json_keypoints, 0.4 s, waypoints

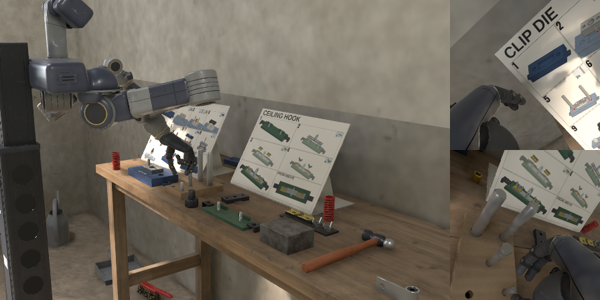R 357 -169 91, 0 0 -100, 87 -49 0, 25, tips 15 27 124, 24 67 125, 6 67 125, -10 40 66, -22 39 59. L 501 420 201, 0 0 -100, -100 0 0, 96, tips 15 12 123, 23 -106 124, 6 -106 125, -10 -40 66, -22 -39 60. Base. Camera -437 -1570 526, 56 80 -22, 82 -57 0
{"right": {"points": [357.5, -169.3, 211.1, 337.5, -158.4, 91.2, 376.4, -180.1, 91.1], "thumb": [15.3, 27.4, 124.0], "index": [24.2, 66.7, 125.4], "middle": [6.0, 67.2, 125.3], "ring": [-9.6, 40.4, 65.9], "little": [-21.5, 38.6, 59.4]}, "left": {"points": [501.5, 419.6, 321.1, 443.2, 419.5, 201.2, 559.2, 419.7, 201.0], "thumb": [15.1, 12.3, 123.0], "index": [23.3, -105.5, 124.3], "middle": [6.0, -106.2, 125.3], "ring": [-9.7, -40.1, 66.3], "little": [-21.6, -38.9, 59.9]}, "base": [0.0, 0.0, 0.000]}

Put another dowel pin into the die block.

{"right": {"points": [357.2, -175.9, 203.1, 337.1, -165.3, 83.2, 376.5, -187.6, 83.1], "thumb": [15.3, 27.3, 124.0], "index": [24.2, 66.7, 125.0], "middle": [6.0, 67.1, 125.4], "ring": [-9.7, 41.6, 65.0], "little": [-21.3, 38.6, 59.4]}, "left": {"points": [502.1, 420.0, 320.3, 444.3, 420.7, 200.3, 560.3, 419.9, 200.4], "thumb": [15.1, 12.0, 123.1], "index": [23.1, -105.7, 124.2], "ring": [-9.7, -40.1, 66.9], "little": [-21.1, -38.9, 61.2]}, "base": [0.7, 0.2, 0.000]}
